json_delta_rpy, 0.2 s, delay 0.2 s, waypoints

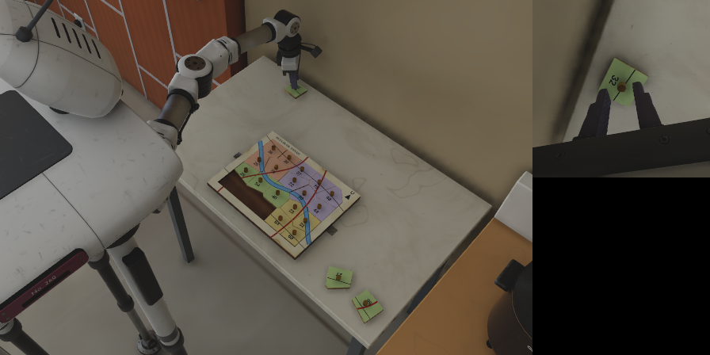R 923 187 44, 9 -11 -99, -79 -61 0, 30. Base. Camera -13 -636 1223, 41 42 -81, 71 -71 -1

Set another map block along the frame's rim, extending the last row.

{"arm": {"position": {"x": 1.2, "y": -1.1, "z": -18.8}}, "base": {"forward": -0.4, "left": 0.4, "turn_left": 0.0}}
